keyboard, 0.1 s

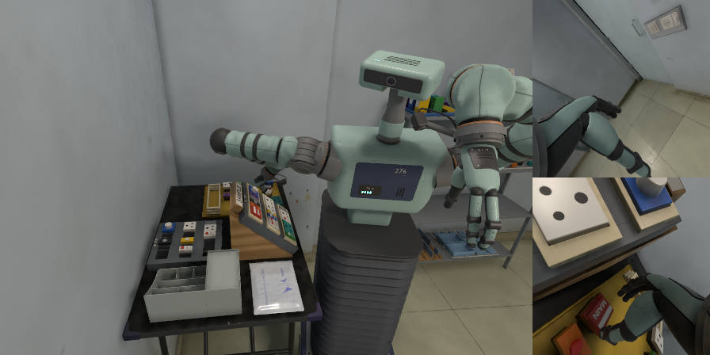R -44 718 1151, -6 98 17, -96 -1 -29, 54, tips 13 6 104, 18 72 105, 4 72 105. L 301 280 389, 0 100 0, 12 0 99, 81, tips 13 10 103, 18 -89 104, 3 -90 105. Base. Camera 783, 0 47 88, 100 -1 0

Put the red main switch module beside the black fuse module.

R> f6 x1
